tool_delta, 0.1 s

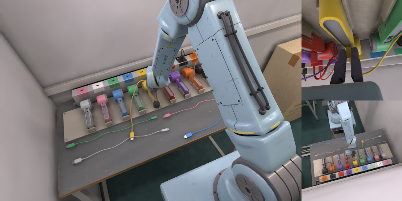R -43 566 598, -21 83 52, -93 0 -37, 11. Base. Camera 640, -6 73 68, 100 8 0

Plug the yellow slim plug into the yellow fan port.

R501500501500500500489 B500500500
